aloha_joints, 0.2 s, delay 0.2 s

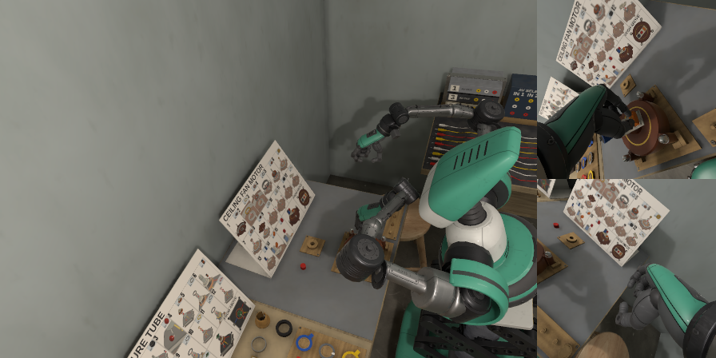R joints 59 99 -20 126 104 -65 23, 467 -285 174, -5 17 -98, 97 25 -1, 18, tips 17 24 107, 17 70 108, 6 44 74, -10 40 66, -22 40 59. L joints 136 14 -96 125 80 -100 102, 402 -16 112, 0 26 -97, -100 0 0, 0, tips 15 -36 124, 16 -56 125, 6 -43 74, -10 -40 66, -22 -39 60. Torso joints 106. Base. Camera 238 836 1235, 37 -62 -70, -91 -39 -13
[2.365, 0.250, -1.670, 2.176, 1.402, -1.753, 1.787, 0.00, 0.015, -0.036, 0.124, 0.016, -0.056, 0.125, 0.006, -0.043, 0.074, -0.010, -0.040, 0.066, -0.022, -0.039, 0.060, 1.028, 1.727, -0.345, 2.204, 1.819, -1.131, 0.398, 0.19, 0.017, 0.024, 0.107, 0.017, 0.070, 0.108, 0.006, 0.044, 0.074, -0.010, 0.040, 0.066, -0.022, 0.040, 0.059, 0.106, 0.000, 0.000, 0.000]

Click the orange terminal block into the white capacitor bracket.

[2.346, 0.245, -1.696, 2.184, 1.378, -1.741, 1.802, 0.00, 0.016, -0.051, 0.119, 0.018, -0.043, 0.120, 0.006, -0.043, 0.071, -0.010, -0.040, 0.063, -0.021, -0.039, 0.057, 1.023, 1.714, -0.336, 2.199, 1.811, -1.141, 0.400, 0.19, 0.017, 0.023, 0.107, 0.018, 0.070, 0.108, 0.006, 0.044, 0.074, -0.010, 0.040, 0.066, -0.021, 0.039, 0.059, 0.105, 0.000, 0.000, 0.000]
